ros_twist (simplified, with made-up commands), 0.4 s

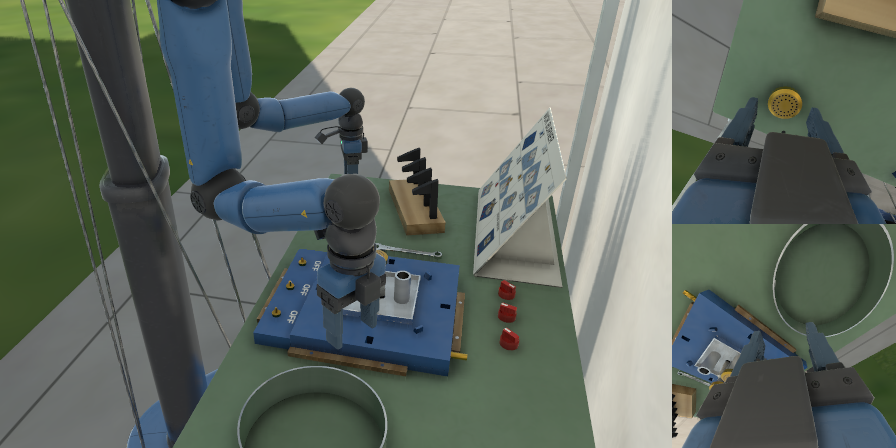R 279 -440 180, 0 0 -100, -83 -56 0, 61. L 380 351 44, 0 -1 -100, 0 -100 1, 72. Base. Camera 193 -1091 768, 8 85 -52, 99 -11 -1

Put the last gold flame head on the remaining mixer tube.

right_twist: {linear: {x: 0.000, y: 0.000, z: 0.000}, angular: {x: 0.00, y: 0.00, z: 0.00}}
right_gripper: {position: 0.061}
left_twist: {linear: {x: 0.002, y: -0.003, z: -0.023}, angular: {x: 0.00, y: 0.00, z: 0.00}}
left_gripper: {position: 0.072}
cmd_vel: {linear: {x: 0.000, y: 0.000}, angular: {z: 0.000}}
